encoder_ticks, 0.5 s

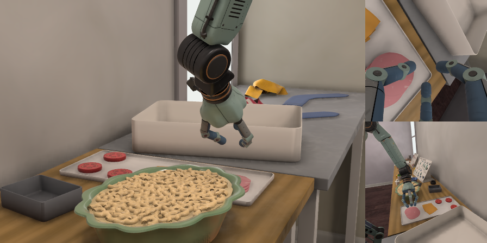R joints 2 36 114 -69 46 -153, 431 -186 106, 1 -68 -73, -86 -38 34, 37, tips 0 -27 147, 23 13 146, -23 13 146. Torso joints 282. Base. Camera 67 826 385, 42 -88 -23, -90 -43 0
2070,2456,3344,1262,2576,312,37,0,-27,147,23,13,146,-23,13,146,282,0,0,2048

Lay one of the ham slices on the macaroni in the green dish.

2097,2506,3323,1213,2555,347,38,0,-27,147,24,13,147,-23,13,147,282,0,0,2048
